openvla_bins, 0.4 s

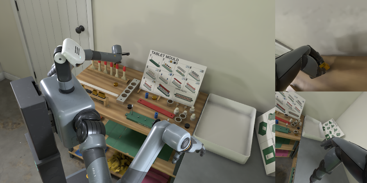R 198 260 987, -7 76 65, 83 -32 45, 96, tips 17 -13 122, 29 106 123, 6 107 125, -18 107 121. L -174 -228 1980, -6 76 65, 23 64 -73, 9, tips 17 -33 124, 25 -58 125, 6 -58 125, -13 -40 66. Base. Camera 1161, 7 -76 -65

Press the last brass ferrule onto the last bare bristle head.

128 128 128 128 128 128 255 128 128 128 128 128 128 128 128 128 128 128 128 136 101 67 134 149 142 0 130 114 119 127 136 123 128 136 123 128 128 126 128 128 128
